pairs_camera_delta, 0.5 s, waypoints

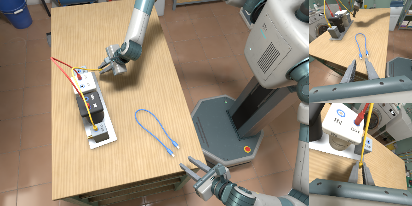R -261 -166 1105, -64 19 74, -30 -95 -1, 14. L 129 239 886, -50 -22 84, 78 -53 32, 34. Base. Camera 1802, 4 -48 -88

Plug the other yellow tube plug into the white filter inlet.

R: position x=+50 y=-20 z=-112 rotation rx=-12.4 ry=-3.7 rz=+14.6 grip=-14 | L: position x=+0 y=+0 z=+0 | base forward=+0 left=+0 turn_left=+0.0
